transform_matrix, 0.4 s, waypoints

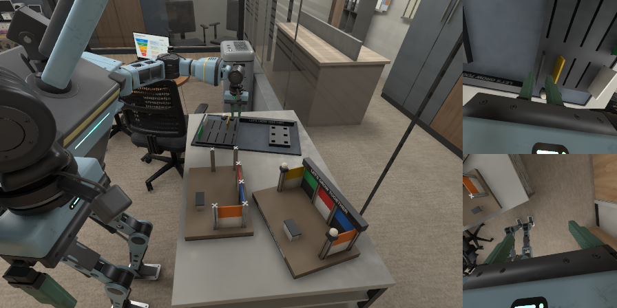R 378 -353 394, 0 1 -100, 0 -100 -1, 110. L 512 555 84, 0 0 -100, -100 5 0, 23. Base. Camera 577 -501 699, -6 77 -63, 100 9 1
right matrix: 1.000 0.000 0.004 0.378 0.000 -1.000 0.007 -0.353 0.004 -0.007 -1.000 0.394; gripper: 0.110
left matrix: -0.054 -0.999 0.003 0.512 -0.999 0.054 -0.004 0.555 0.004 -0.003 -1.000 0.084; gripper: 0.023
base: 0.000 0.000 0.000

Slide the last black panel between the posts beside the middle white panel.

left matrix: -0.054 -0.999 -0.005 0.512 -0.999 0.054 -0.003 0.553 0.004 0.005 -1.000 0.057
